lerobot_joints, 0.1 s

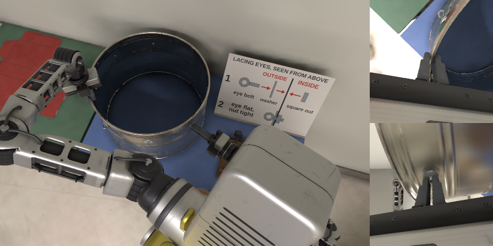R joints 49 5 -91 85 -2 12 -39, 321 258 205, -4 100 0, 0 0 -100, 6. L joints 53 129 -73 104 -71 72 36, 159 596 266, -1 0 -100, 86 -50 0, 8. Torso joints 476. Base. Camera -7 46 1117, 32 25 -91, 64 -77 1
{"right_j1.pos": 49.4, "right_j2.pos": 5.3, "right_j3.pos": -90.7, "right_j4.pos": 84.8, "right_j5.pos": -2.2, "right_j6.pos": 12.1, "right_j7.pos": -38.5, "right_grip.pos": 5, "left_j1.pos": 52.7, "left_j2.pos": 128.8, "left_j3.pos": -73.2, "left_j4.pos": 104.2, "left_j5.pos": -70.6, "left_j6.pos": 72.4, "left_j7.pos": 35.5, "left_grip.pos": 7, "t1.pos": 475.6, "forward.pos": 0.0, "left.pos": 0.0, "turn_left.pos": 0.0}

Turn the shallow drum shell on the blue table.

{"right_j1.pos": 45.6, "right_j2.pos": 5.4, "right_j3.pos": -91.1, "right_j4.pos": 90.3, "right_j5.pos": -4.0, "right_j6.pos": 7.1, "right_j7.pos": -40.5, "right_grip.pos": 0, "left_j1.pos": 52.3, "left_j2.pos": 123.3, "left_j3.pos": -71.0, "left_j4.pos": 96.0, "left_j5.pos": -71.3, "left_j6.pos": 74.9, "left_j7.pos": 23.5, "left_grip.pos": 0, "t1.pos": 475.5, "forward.pos": -0.1, "left.pos": 0.0, "turn_left.pos": 0.0}
